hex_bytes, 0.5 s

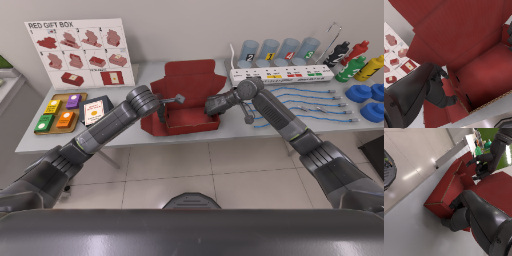R 93 565 419, -2 95 32, -99 4 -15, 5, tips 15 29 125, 17 53 126, 6 44 74, -10 40 64, -22 39 59. L -124 523 393, 4 100 -1, 12 -1 -99, 33, tips 15 -14 124, 15 -80 125, 6 -44 73, -10 -40 65, -21 -40 59. Base. Head 0 58. Camera 1455, 0 85 53, 100 0 0

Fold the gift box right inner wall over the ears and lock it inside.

8047F88027877FC818FFF81D91379583870377C8008097B68008107AA8098127BE8087FC802800800800A057FB8168007F47E97FD80080081780180080D7FC80D80B800800800800800
